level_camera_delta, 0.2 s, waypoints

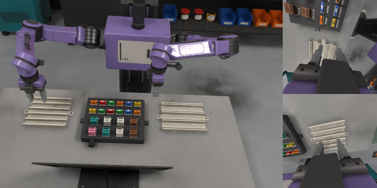R -406 882 762, 0 100 0, -100 0 1, 46. L 108 872 827, -1 100 0, 1 0 100, 48. Base. Camera 1030, 4 74 67, 100 -5 0

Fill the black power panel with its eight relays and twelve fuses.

R500500500500500500500 L574501499500500500500 B500500500
